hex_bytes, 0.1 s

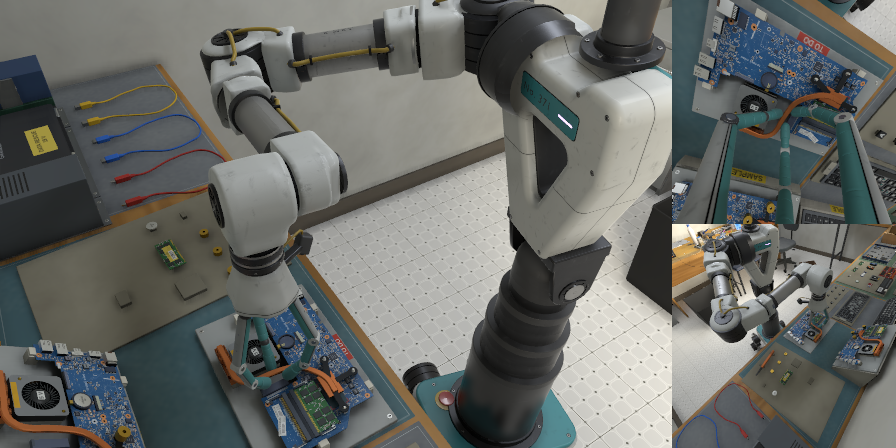R -86 655 421, 1 100 -7, 43 -6 -90, 17, tips 0 -9 200, 14 11 200, -14 10 200. Base. Camera 694, 0 68 74, 100 0 0

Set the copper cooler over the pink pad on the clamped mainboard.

800800800800800800DE98007AD8058508538027B48467FF800800800
